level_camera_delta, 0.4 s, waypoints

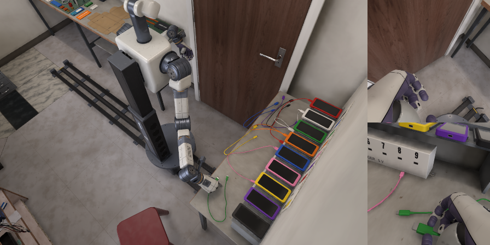R 49 1293 431, 29 89 34, 76 0 -65, 5, tips 18 32 106, 18 59 108, 7 45 65, -10 42 58, -22 41 52. L -97 1158 1270, -6 74 -67, -76 -46 -45, 14, tips 17 -26 106, 17 -67 108, 7 -43 74, -10 -40 66, -21 -39 60. Base. Camera 2104, -9 84 54, 99 10 0

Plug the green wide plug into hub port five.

R525433542500517500495t500503499i501495498m500500500r501500499l500500500 L500499500500500500501t500501501i500500500m500500500r500500500l501500499 B500500500
